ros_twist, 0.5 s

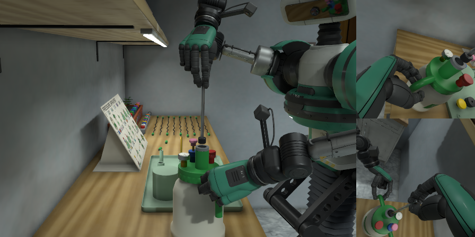R 429 116 407, -1 0 -100, 55 84 -1, 0, tips 15 41 125, 24 54 126, 6 52 125, -10 41 61, -21 40 55. L 410 195 180, -10 -81 -58, -99 -1 17, 21, tips 15 -29 124, 24 -65 126, 6 -65 126, -10 -40 66, -22 -39 59. Base. Camera 622 859 474, -17 -96 -20, -98 17 1

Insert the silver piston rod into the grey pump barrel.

right_twist: {linear: {x: -0.002, y: -0.003, z: -0.008}, angular: {x: 0.07, y: 0.00, z: 0.00}}
right_gripper: {position: 0.000}
right_thumb: {thumb_x: 0.000, thumb_y: 0.000, thumb_z: 0.000}
right_index: {index_x: 0.000, index_y: 0.000, index_z: 0.000}
right_middle: {middle_x: 0.000, middle_y: 0.000, middle_z: 0.000}
right_ring: {ring_x: 0.000, ring_y: 0.000, ring_z: 0.000}
right_little: {little_x: 0.000, little_y: 0.000, little_z: 0.000}
left_twist: {linear: {x: 0.000, y: 0.000, z: 0.000}, angular: {x: 0.00, y: 0.00, z: 0.00}}
left_gripper: {position: 0.020}
left_thumb: {thumb_x: 0.000, thumb_y: 0.000, thumb_z: 0.000}
left_index: {index_x: 0.000, index_y: 0.000, index_z: 0.000}
left_middle: {middle_x: 0.000, middle_y: 0.000, middle_z: 0.000}
left_ring: {ring_x: 0.000, ring_y: 0.000, ring_z: 0.000}
left_little: {little_x: 0.000, little_y: 0.000, little_z: 0.000}
cmd_vel: {linear: {x: 0.000, y: 0.000}, angular: {z: 0.000}}
